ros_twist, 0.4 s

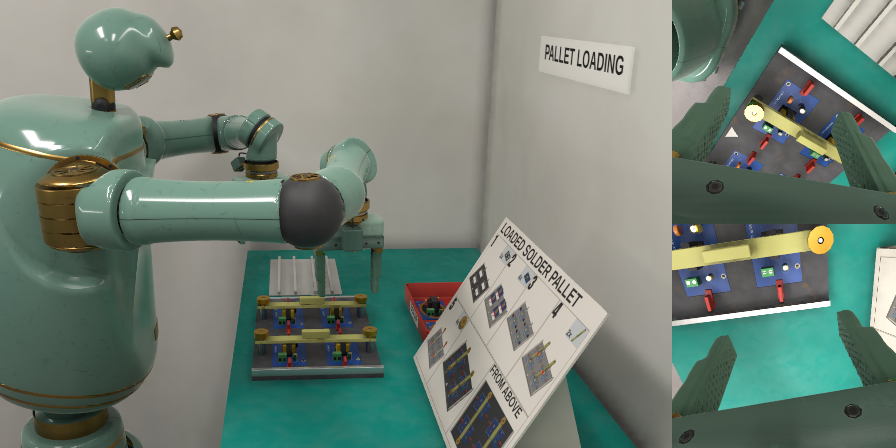R 482 -88 154, 1 0 -100, 100 0 1, 80. L 361 208 161, 0 0 -100, 96 27 0, 80. Base. Camera 254 -1261 611, 17 95 -28, 99 -17 1

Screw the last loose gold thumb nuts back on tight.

right_twist: {linear: {x: -0.050, y: -0.050, z: 0.033}, angular: {x: 0.00, y: 0.00, z: 0.00}}
right_gripper: {position: 0.080}
left_twist: {linear: {x: 0.000, y: 0.018, z: 0.017}, angular: {x: -0.01, y: 0.00, z: 0.08}}
left_gripper: {position: 0.080}
cmd_vel: {linear: {x: 0.000, y: 0.000}, angular: {z: 0.000}}
